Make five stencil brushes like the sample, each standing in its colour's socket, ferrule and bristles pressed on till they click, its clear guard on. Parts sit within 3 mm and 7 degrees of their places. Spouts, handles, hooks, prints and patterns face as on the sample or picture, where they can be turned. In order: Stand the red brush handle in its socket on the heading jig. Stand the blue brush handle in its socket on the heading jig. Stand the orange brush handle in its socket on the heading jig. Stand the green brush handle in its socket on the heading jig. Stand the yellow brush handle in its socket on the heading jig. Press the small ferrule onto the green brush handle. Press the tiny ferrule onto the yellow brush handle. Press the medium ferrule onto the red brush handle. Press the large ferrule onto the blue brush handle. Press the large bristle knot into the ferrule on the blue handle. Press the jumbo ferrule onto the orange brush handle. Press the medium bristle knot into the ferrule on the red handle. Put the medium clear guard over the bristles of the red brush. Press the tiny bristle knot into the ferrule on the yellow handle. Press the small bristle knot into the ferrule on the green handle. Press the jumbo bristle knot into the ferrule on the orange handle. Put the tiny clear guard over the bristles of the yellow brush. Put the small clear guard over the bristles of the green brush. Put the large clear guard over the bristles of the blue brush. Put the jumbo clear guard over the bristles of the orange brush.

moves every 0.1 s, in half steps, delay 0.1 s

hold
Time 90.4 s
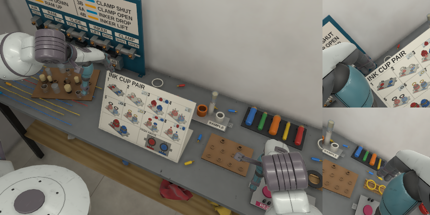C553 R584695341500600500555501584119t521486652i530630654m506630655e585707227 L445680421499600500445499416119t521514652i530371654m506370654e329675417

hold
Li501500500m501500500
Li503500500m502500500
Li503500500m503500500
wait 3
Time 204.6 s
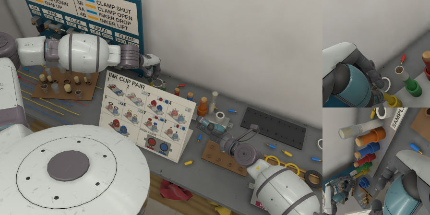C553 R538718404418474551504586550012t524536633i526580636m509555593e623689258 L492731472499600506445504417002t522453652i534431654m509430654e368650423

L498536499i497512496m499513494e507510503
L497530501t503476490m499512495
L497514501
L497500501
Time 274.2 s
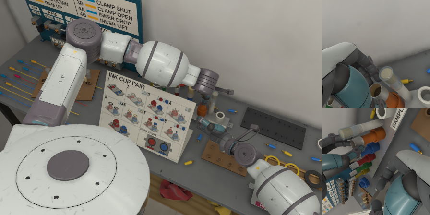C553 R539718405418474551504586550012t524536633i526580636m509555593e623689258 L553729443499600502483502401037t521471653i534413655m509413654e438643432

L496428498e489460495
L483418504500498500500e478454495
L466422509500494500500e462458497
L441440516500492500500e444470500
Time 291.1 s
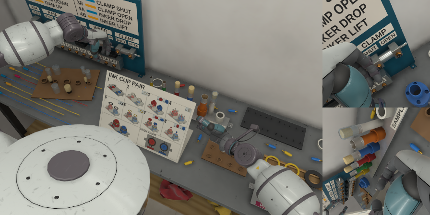C553 R539718405418474551504586550012t524536633i526580636m509555593e623689258 L426716494500600500454500411035t521469653i534415655m509414654e329658395

L405554536499502502500
L409558536499504502500
L417568532
L430576527502502501500
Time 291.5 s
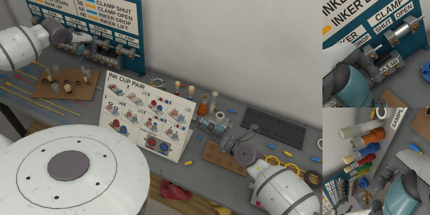C553 R539718405418474551504586550012t524536633i526580636m509555593e623689258 L409727500500600499452499412035t521469653i534415655m509414654e325661390

L451582518
L471578512
L490564504
L497544501
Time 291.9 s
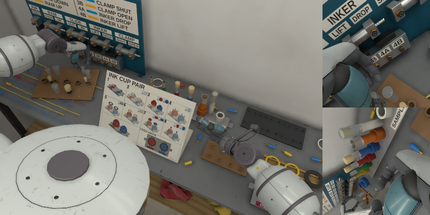C553 R539718405418474551504586550012t524536633i526580636m509555593e623689258 L402744503500600500451499413035t521469653i534415655m509414654e325662390

L500520500
hold
hold
hold
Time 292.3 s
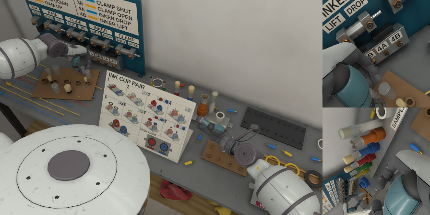C553 R539718405418474551504586550012t524536633i526580636m509555593e623689258 L402745503499600500452500413035t521469653i534415655m509414654e325662390

L512506503
L520514504
L518524503
L510530502
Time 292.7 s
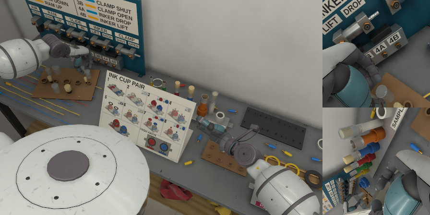C553 R539718405418474551504586550012t524536633i526580636m509555593e623689258 L405748503499600500452500413035t521469653i534415655m509414654e327662393

L502530501
L500526500
L500518500
hold
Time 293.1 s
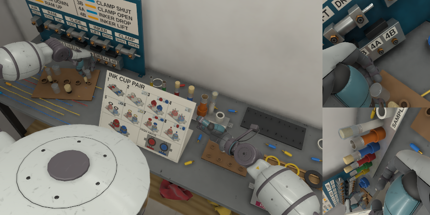C553 R539718405418474551504586550012t524536633i526580636m509555593e623689258 L405753503499600500452499412035t521469653i534415655m509414654e328663394

L500500500
hold
Lt500499500i500501500m500501500
Lt500496500i500505500m500504500
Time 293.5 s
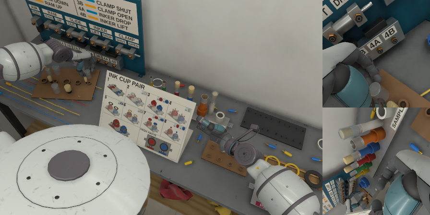C553 R539718405418474551504586550012t524536633i526580636m509555593e623689258 L405753503499600500452500412034t521469653i534415655m509414654e328663394

hold
Lt500497500i500505500m500504500
Lt500497500i500505500m500504500
Li500505500m500504500
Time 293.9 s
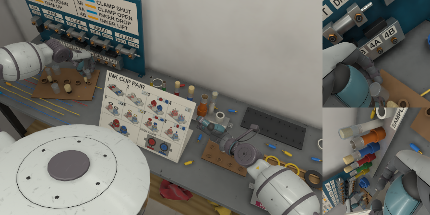C553 R539718405418474551504586550012t524536633i526580636m509555593e623689258 L405753503499600500452500412025t521465653i534421655m509419654e328663394

Lt500502501i500501500m500504501
Lm500504500
L500500500i500499500m500505500
Lt501495499i500502499m500501499
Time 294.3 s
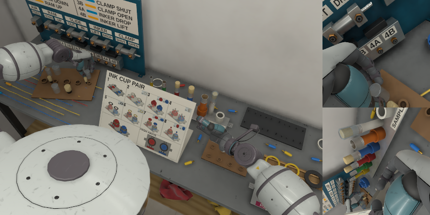C553 R539718405418474551504586550012t524536633i526580636m509555593e623689258 L405753503499600500452500412025t521468654i534422655m509424655e328663394

Lt501489498i499505499m500502499
hold
L500498500m500504499
L500484500t500490497i499506498m499505498
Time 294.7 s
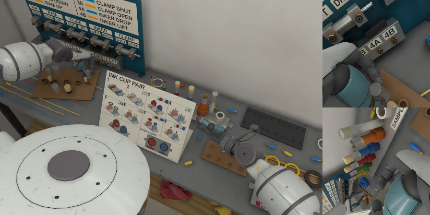C553 R539718405418474551504586550012t524536633i526580636m509555593e623689258 L405753503499600500452500412021t521465653i533423655m509423655e328663394

L500464500t500489497
L500438500
L503420497m500505498
L514410493
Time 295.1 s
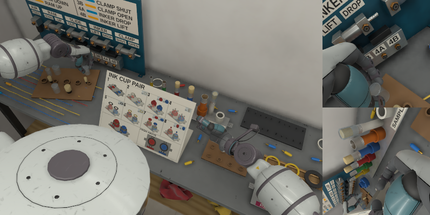C553 R539718405418474551504586550012t524536633i526580636m509555593e623689258 L405739503500600500452500412021t521465653i533423654m509424654e326662392

L529408488
L552424479498498499500t501488497i499506498
L573442472t501486497i499507498m500506498
L591458464500498500500t501488497i499506498m500505498
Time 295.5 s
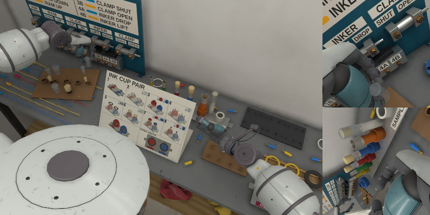C553 R539718405418474551504586550012t524536633i526580636m509555593e623689258 L415726499500600500453500412020t521464653i533423654m509424654e326661392

L599464461500496500500t501487496i499507498m500506497
L602468458t501485496i499508498m500507497e530488537
L605468457499498502500t501484496e536484539
L605466457500498500500e541484541
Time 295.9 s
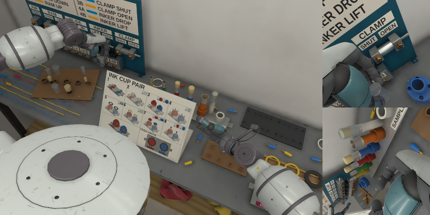C553 R539718405418474551504586550012t524536633i526580636m509555593e623689258 L436718491500600500455500411020t521464653i534424655m509424654e332659399

L605470457500496500500
L605468457
L605468457498498499500
L605468457498498499500e560480547
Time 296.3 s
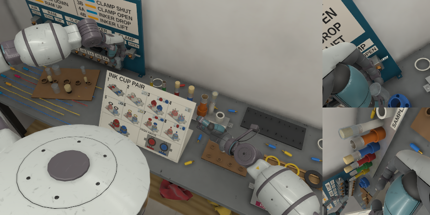C553 R539718405418474551504586550012t524536633i526580636m509555593e623689258 L457712482500600500457500410020t521464653i534424655m509424654e342656408

L605468457500496500500e568478550
L605468457500496500500e575474549
L606472455e578480548
L607460458500498500500e581472545
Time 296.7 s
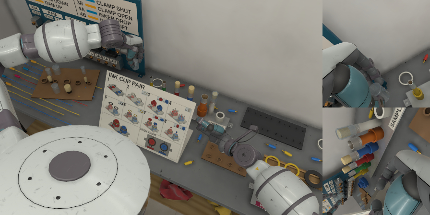C553 R539717405418474551504586551012t524536633i526580636m509555593e623688258 L480704473500600500459500409020t521464653i534424655m509424654e357651418

L603476456499496502500e585478545
L605466457500496500500e590474540
L603468456e589474535
L597468460501498498500e592474530
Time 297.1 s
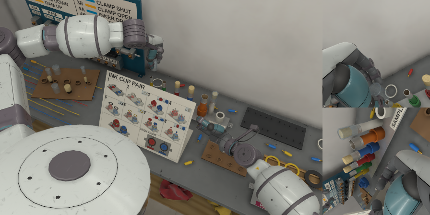C553 R539718405418474551504586550012t524536633i526580636m509555593e623688258 L501698464499600500461500408020t521464653i534424655m509424654e376645426

L587484463500496500500t501487497i499507498m499505498e587480526
L576498469t501485496i499508498m499506498e572486519
L560522475t501487497i499507498
L534552486t501488497i499506498m500505498
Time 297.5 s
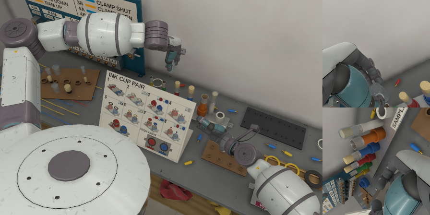C553 R539718404418474551504586550012t524536633i526580636m509555593e623689258 L517698458499600500463500407020t521464653i534424655m509424654e391643431

L516564494t501489497m500504498
L503560499m500505498
L498542499
L498522499
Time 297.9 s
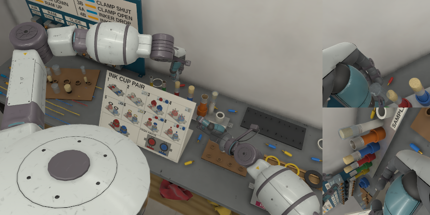C553 R539718405418474551504586550012t524536633i526580636m509555593e623689258 L519709457499600500463500407020t521465653i534424654m509424654e394649432

L500508500m500504499
hold
L500500500500498500500
hold
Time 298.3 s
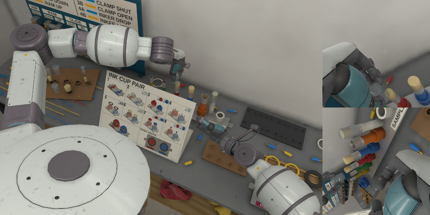C553 R539718405418474551504586550012t524536633i526580636m509555593e623689258 L519710457499600500463500407021t521464653i534424654m509423655e394649432

L500500500
Le498492499
L506506502503500499500
L512508503504500500500
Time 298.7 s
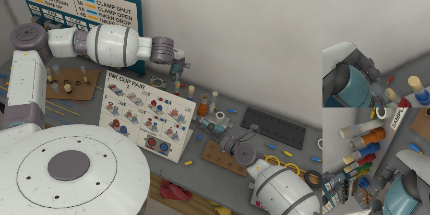C553 R539718405418474551504586550012t524536633i526580636m509555593e623689258 L519710457500600501463501407021t521464653i534424654m509423655e394648432

L514512502506500500500
L514512504507500499500
L508514501
L502514501
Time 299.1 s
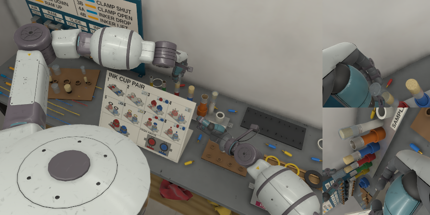C553 R539718405418474551504586550012t524536633i526580636m509555593e623689258 L522713458500600505463504407021t521464653i534424654m509423655e396650432

L498518499
L498524499
L500532500
L501536503
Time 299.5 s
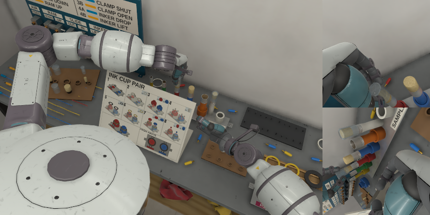C553 R539718405418474551504586550012t524536633i526580636m509555593e623689258 L522718458500600505464505407021t521464653i534424654m509423655e397652433

L500542500e504514502
L500542500e502512501
L500538500e502512501
L500532500t501488498i499507498m499506498
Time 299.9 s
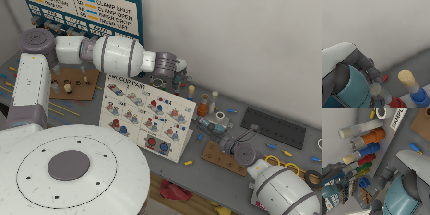C553 R539718405418474551504586550012t524536633i526580636m509555593e623688258 L522725458500600505464505407020t521464653i534424654m509423654e397655433

L498526499t501487497i499508498
L500522500t502485496m499507497
L499508502i498508497
L499498502
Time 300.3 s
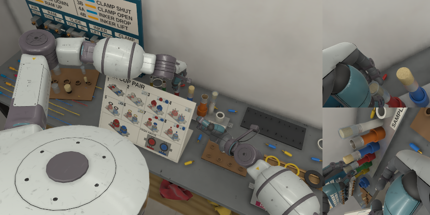C553 R539718404418474551504586550012t524536633i526580636m509555593e623689258 L522726458500600505464505407019t520464653i534424654m508424654e397656433

L500490500
L500484500
Lt501490498i499506499m500504499
hold
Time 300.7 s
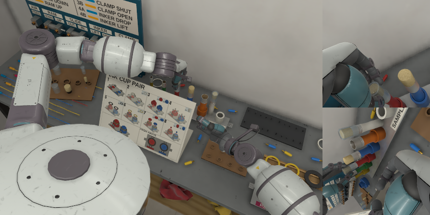C553 R539718405418474551504586550012t524536633i526580636m509555593e623689258 L522724458500600505463504407020t520464653i534424654m508424654e397655433

L500498500
Li499507498
hold
hold
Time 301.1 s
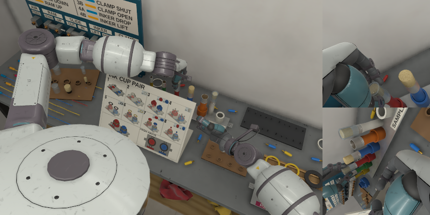C553 R539718405418474551504586550012t524536633i526580636m509555593e623689258 L522724458500600505463504407020t520464653i534424655m508423654e397655433

L498508499
L498516499
L500514500
hold
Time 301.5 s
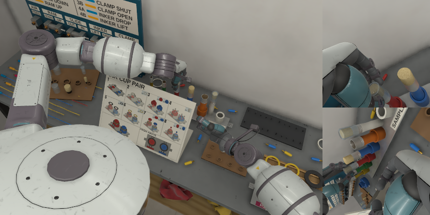C553 R539718405418474551504586550012t524536633i526580636m509555593e623689258 L522726458500600505464504407020t520464653i534424655m508423654e397656433

Lm500505498
Lt502490498
Lt501492498i499505498m500504498
Lt500497500i500502500m500501500
Lt499500500i500499500m500499500
Lt500501500
L500502500i500499500m500499500
Lt500501500i500499500m500499500
Lt500503500i500497500m500496500
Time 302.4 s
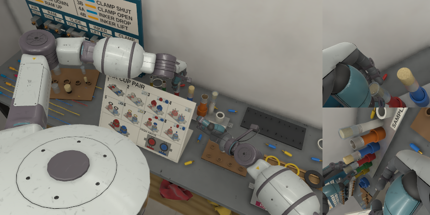C553 R539718405418474551504586550012t524536633i526580636m509555593e623689258 L522726458500600505463504407024t520466653i534422655m508422655e397656433

Lt501505500i500492500m500493500
Lt501503500i500494500
Lt501500500
L500496500i499500500
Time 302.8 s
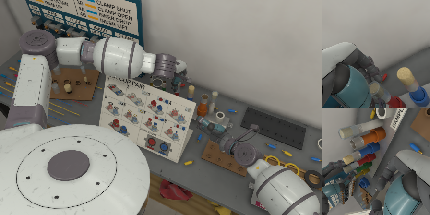C553 R539718405418474551504586550012t524536633i526580636m509555593e623689258 L522726458500600505463504407034t521470653i534415655m508415655e397656433

L500484500m501500500
L500466500e498480499
L498442499e499466497
L494426500
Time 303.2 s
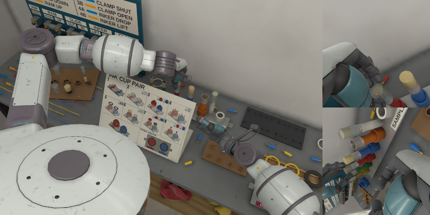C553 R539718405418474551504587550012t524536633i526580636m509555593e623689258 L522720458500600505463504407033t521469653i533416655m509415655e397652433

L478424506500494500500
L456442512499490502500
L434470518497484501500e449486487
L419496522498480499500e437500484
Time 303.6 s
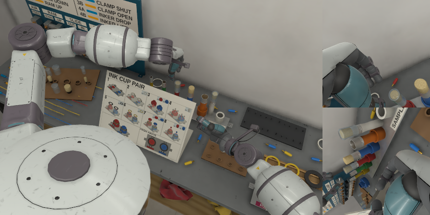C553 R539718404418474551504586550012t524536633i526580636m509555593e623689258 L514707460500600504470504405033t521469653i533416655m509415655e390648431

L405516525498478499500e428510481
L394524529499474502500e425512477
L390522530499474502500e420512473
L388524529498474499500e422518469
